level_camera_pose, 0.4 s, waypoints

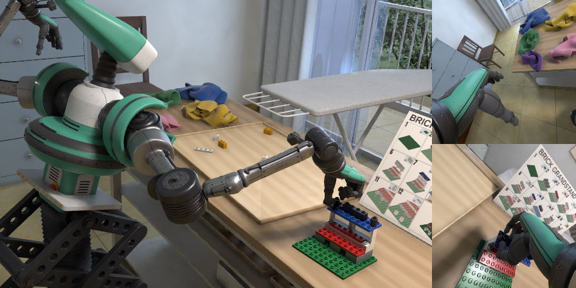R 337 621 1129, 4 100 1, 79 -4 62, 11, tips 17 28 106, 17 66 108, 6 43 74, -10 39 65, -21 39 59. L -570 430 1816, -2 100 -1, -35 -2 -94, 96, tips 15 12 123, 21 -106 124, 4 -106 125, -13 -107 122, -28 -104 102. Base. Camera 719, 2 39 92, 100 -5 0
R584655532504600501579496562011t500500500i500500500m500500500r500500500l500500500 L357607704498600499465498406096t500500500i500500500m500500500r500500500l500500500 B500500500

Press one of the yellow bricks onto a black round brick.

R584650532504600501579496562011r500501501l501500500
